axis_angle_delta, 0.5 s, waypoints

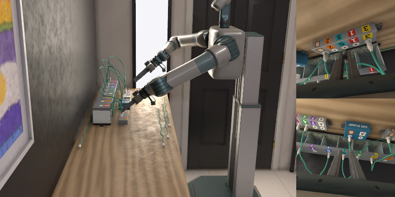R 595 -301 193, 74 0 -67, 0 100 0, 22. L 670 -4 68, 74 -19 -65, 25 97 0, 12. Base. Camera 536 2262 827, -1 -96 -29, -100 1 1

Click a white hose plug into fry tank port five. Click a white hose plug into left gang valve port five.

right position: 0.0 0.0 0.0
left position: -0.1 0.1 -1.4; rotation: 0.12 0.94 -0.33 1.0; gripper: 0.0
base: 0.0 0.0 0.0
